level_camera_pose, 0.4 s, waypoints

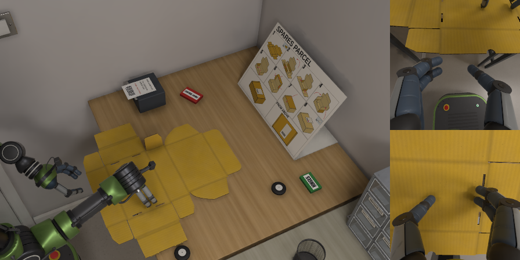R -170 1339 809, 25 96 11, 53 -4 -85, 75, tips 0 -47 146, 12 46 147, -12 44 147. L -405 1348 853, 69 68 23, 32 0 -95, 47, tips 0 33 146, 12 -31 146, -12 -32 146. Base. Camera 2121, 0 78 63, 100 0 0
R458835452525596511553496415075t500500500i500500500m500500500 L399837463569568523532500405047t500500500i500500500m500500500 B500500500

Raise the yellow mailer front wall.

R457835452525596512553497415076t500499499m500500499 L408850464569567527537500407047t500500499
